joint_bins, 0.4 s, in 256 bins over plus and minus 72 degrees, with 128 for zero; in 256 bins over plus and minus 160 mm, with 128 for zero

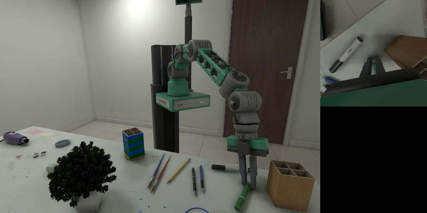R joints 7 50 27 50 3 39 56, 718 -96 18, 24 -8 -97, 89 42 19, 15. Torso joints 525. Camera 1009 -512 392, -90 35 -25, 37 93 -4

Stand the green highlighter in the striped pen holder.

128 122 129 131 128 129 127 20 128
